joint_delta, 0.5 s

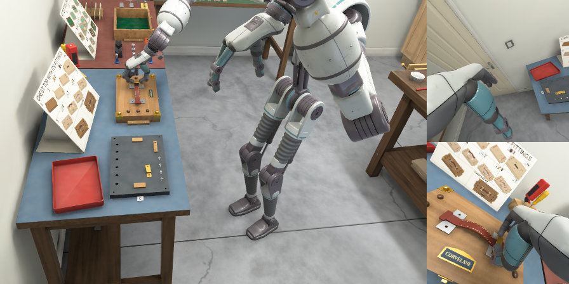R joints 56 77 -76 112 29 -52 79, 577 -471 866, 0 0 -100, 94 -34 0, 12, tips 24 34 134, 26 78 136, 9 55 79. L joints 79 55 -22 103 64 -109 25, 646 427 1414, 0 0 -100, -100 0 0, 119, tips 21 14 152, 30 -130 154, 6 -130 154. Torso joints 554. Base. Camera 1180 1109 1906, -45 -63 -64, -86 51 10

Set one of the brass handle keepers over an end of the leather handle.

R500494501492514498494488t500507497i501492497m500500500 B500500500
